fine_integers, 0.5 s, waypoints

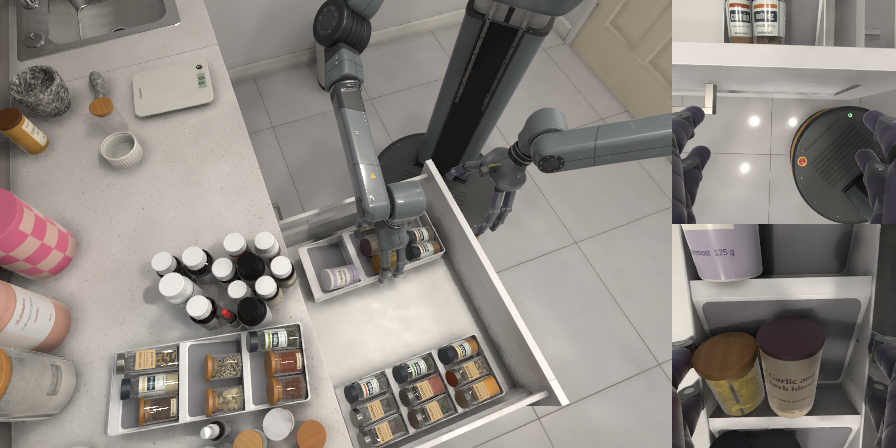R 607 -85 762, 9 -10 -99, -71 -71 1, 144, tips 22 -83 177, 22 80 176, -22 80 176, -22 -82 175. L 400 98 843, 24 -24 -94, -70 -71 0, 151, tips 22 88 176, 22 -88 176, -22 -88 176, -22 88 176. Camera 1009 -23 1755, -39 -18 -90, -42 91 0
60731,-8498,76155,28458,-11739,1837,14435,2206,-8317,17657,2211,8039,17622,-2211,8023,17596,-2211,-8165,17548,39998,9822,84345,27447,-11282,4783,15130,2211,8759,17590,2211,-8767,17586,-2211,-8767,17586,-2211,8766,17586

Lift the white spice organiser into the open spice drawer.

60728,-8544,74720,28537,-11784,1905,12947,2211,-6317,18092,2211,4329,18025,-2211,4172,17982,-2211,-4160,18035,39924,9827,84356,27451,-11280,4790,15130,2211,8762,17588,2211,-8771,17584,-2211,-8771,17584,-2211,8771,17584
